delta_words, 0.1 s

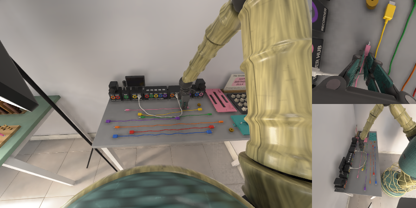R 223 621 597, 12 99 1, 5 0 -100, 11. Base. Camera 644, 0 71 71, 100 0 0

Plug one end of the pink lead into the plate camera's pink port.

R right 1 up 6 tipaway 0 close 11 B500500500
